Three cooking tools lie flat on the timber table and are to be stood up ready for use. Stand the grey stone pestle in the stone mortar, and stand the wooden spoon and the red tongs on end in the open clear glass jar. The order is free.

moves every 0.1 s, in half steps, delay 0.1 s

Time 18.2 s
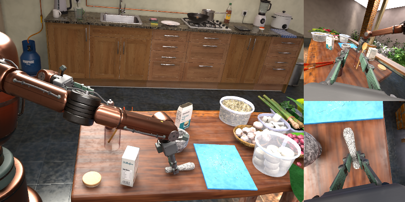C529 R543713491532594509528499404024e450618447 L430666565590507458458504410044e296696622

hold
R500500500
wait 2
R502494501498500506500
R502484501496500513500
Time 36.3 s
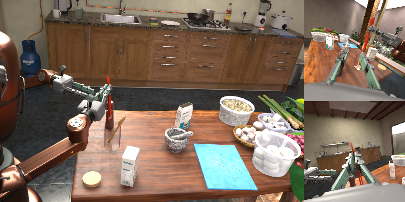C529 R461640529529478593594490468006e376680415 L430666565590507458458504410044e295695622

R504560493
R505580489
R506592487
R506598487
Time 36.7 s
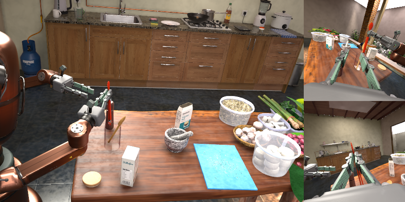C529 R461648528529478593594490468006e372684418 L430666565590507458458504410044e295695622

R505598489
R507596490
R505588489
R505578489
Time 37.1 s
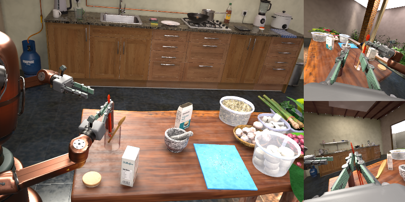C529 R462664526529478593594490468006e366690424 L430666565590507458458504410044e295695622

R504560493
R503542497
R501524498
R501512498500502500540
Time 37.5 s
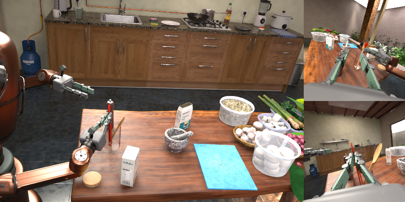C529 R463675525529478593594490468006e363693428 L430666565590507458458504410044e295695622

R501504498500502500540
R500500500500500500540
R500498500500500500540
R500498500500500500540
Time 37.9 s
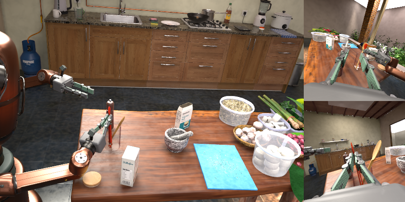C529 R463676524530478593594490468011e363693429 L430666565590507458458504410044e295695622

R498498499500500500540
R498500499500500500533
hold
hold
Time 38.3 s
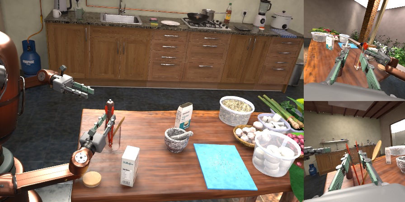C529 R463676524530478593594490468040e363693429 L430666565590507458458504410044e295695622

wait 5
R500498500
hold
hold
R498498491e499492487
R493498479e493488481
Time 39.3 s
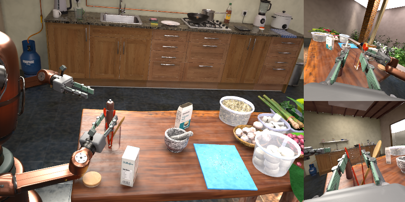C529 R463676524530478593594490468056e363693429 L430666565590507458458504410044e295695622

R487496459e481484472
R481492441e471480471
R477490427
R473482418
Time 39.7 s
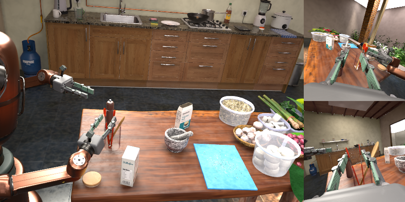C529 R461676519530478593594490467056e360691425 L430667565590507458458504410044e296696622

R470470413
R470460413
R475460427
R482468445
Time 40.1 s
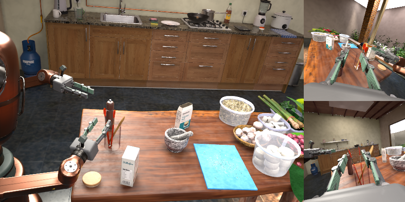C529 R457672505530478593594490467056e353685419 L430666565590507458458504410044e295695622

R490480470
hold
hold
R500500500500500500500
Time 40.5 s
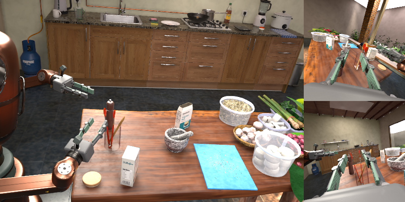C529 R455668498530478593594490468056e350682415 L430666565590507458458504410044e295695622

R500500500
hold
hold
hold
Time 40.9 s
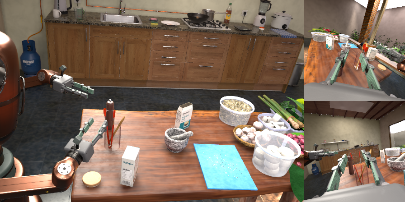C529 R455668498530478593594490468056e350682415 L430666565590507458458504410044e295695622

hold
hold
hold
hold
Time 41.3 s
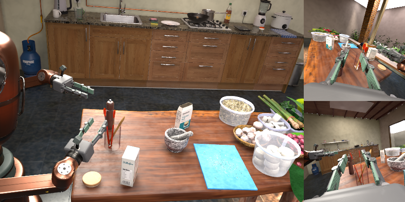C529 R455668498530478593594490468056e350682415 L430666565590507458458504410044e295695622

done
